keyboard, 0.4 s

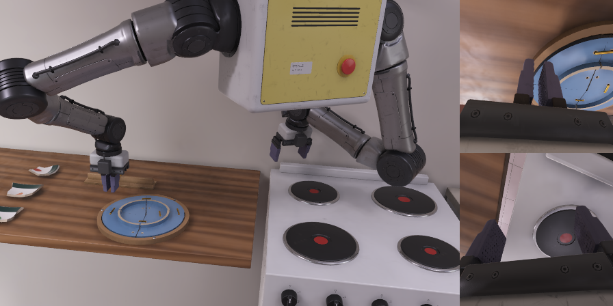R 214 564 1373, -11 98 18, 91 3 41, 94. L -307 616 1200, 1 100 0, 99 -1 -13, 11. Base. Camera 678, 2 38 92, 100 -5 0

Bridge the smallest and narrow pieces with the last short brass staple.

L> a24 f4 w105 q1 z9
